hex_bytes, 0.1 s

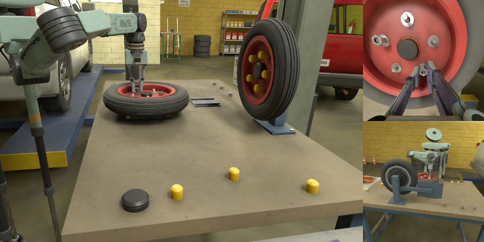R -171 260 1055, 0 100 1, -98 0 -21, 16. Base. Camera 357, 1 35 93, 100 -3 0

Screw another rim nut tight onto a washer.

8008008007FE7FE80FC7C800800800
